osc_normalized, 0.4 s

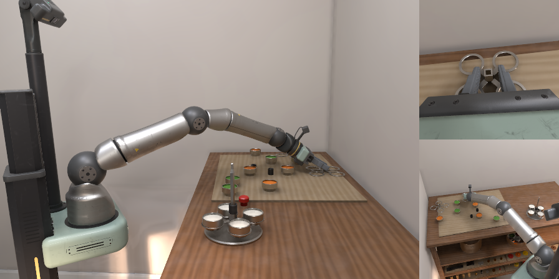R 906 -139 31, 71 -47 -53, -55 -83 0, 33. Base. Camera -73 -1094 406, 44 88 -19, 89 -45 -3

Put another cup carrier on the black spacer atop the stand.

[0.000, -0.002, -0.002, 0.000, 0.000, 0.000, 0.87, 0.000, 0.000, 0.000]
